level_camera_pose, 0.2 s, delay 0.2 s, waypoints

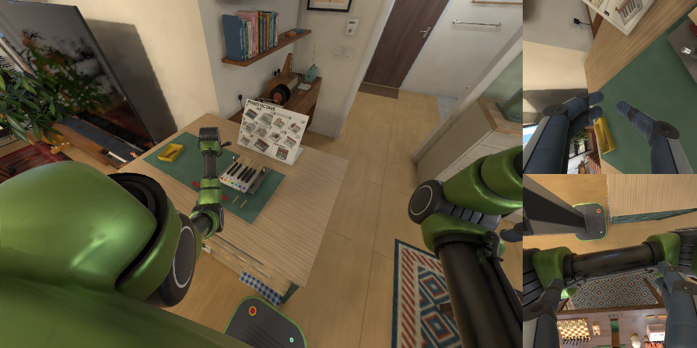R 297 216 22, 0 100 0, 50 0 87, 126, tips 0 -75 146, 12 74 147, -12 74 147. L -257 619 763, -24 52 82, 21 85 -48, 18, tips 0 18 145, 12 -17 146, -12 -17 146. Base. Head 30 48. Camera 1663, 0 75 67, 100 0 0
R574554255500600500550500587126t500500500i500500500m500500500 L436655441476552582521585452018t500500500i500500500m500500500 B500500500 E500500

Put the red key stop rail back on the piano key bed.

L418657433453560565565573479019m500501500
